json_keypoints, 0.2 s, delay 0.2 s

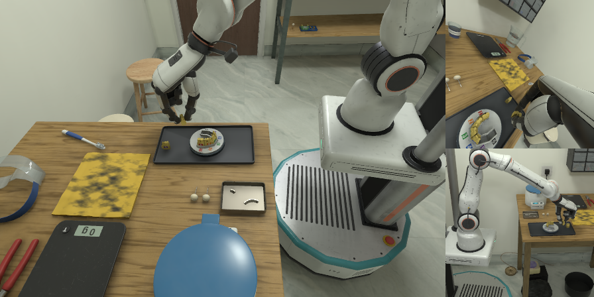R 605 191 85, 2 1 -100, 85 52 2, 0, tips 21 51 177, 23 82 178, 9 63 96, -14 58 85, -31 57 77. Base. Camera 355 658 528, 18 -63 -76, -97 -22 -5
{"arm": {"points": [603.2, 189.3, 205.0, 596.8, 185.7, 84.8, 614.1, 196.3, 85.2], "thumb": [21.3, 51.0, 177.0], "index": [22.8, 82.4, 178.5], "middle": [9.0, 62.8, 95.9], "ring": [-14.4, 58.2, 84.9], "little": [-30.7, 57.2, 76.8]}, "base": [0.0, 0.0, 0.000]}

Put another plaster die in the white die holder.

{"arm": {"points": [589.5, 186.9, 205.3, 583.8, 181.8, 85.2, 597.6, 196.2, 85.6], "thumb": [22.0, 56.4, 175.7], "index": [23.4, 77.5, 177.1], "middle": [9.0, 62.6, 95.6], "ring": [-14.6, 58.5, 84.4], "little": [-30.2, 57.1, 76.8]}, "base": [-0.2, -0.1, 0.000]}
